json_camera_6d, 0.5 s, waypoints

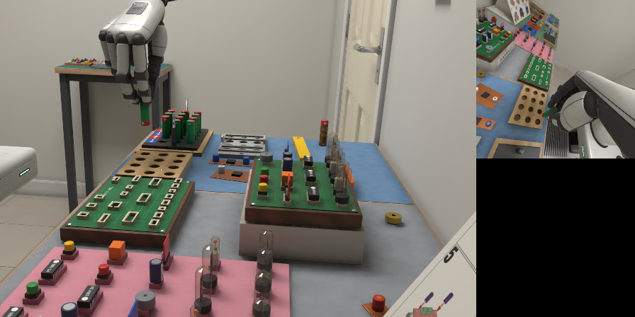R -188 -130 1004, -2 95 30, -34 28 -90, 8, tips 22 50 176, 34 79 178, 9 80 178, -14 59 81, -31 59 73. Base. Camera 338, 4 -95 -31
{"arm": {"position": [-0.188, -0.130, 1.004], "rotation": [0.940, 0.123, -0.319, -0.341, 0.279, -0.898], "gripper": 0.008, "thumb": [0.022, 0.050, 0.176], "index": [0.034, 0.079, 0.178], "middle": [0.009, 0.080, 0.178], "ring": [-0.014, 0.059, 0.081], "little": [-0.031, 0.059, 0.073]}, "base": [0.000, 0.000, 0.000]}

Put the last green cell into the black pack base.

{"arm": {"position": [-0.172, -0.153, 1.108], "rotation": [0.676, 0.242, -0.696, -0.736, 0.183, -0.652], "gripper": 0.000, "thumb": [0.022, 0.062, 0.173], "index": [0.033, 0.073, 0.176], "middle": [0.009, 0.075, 0.176], "ring": [-0.014, 0.061, 0.079], "little": [-0.030, 0.059, 0.072]}, "base": [0.000, 0.000, 0.000]}
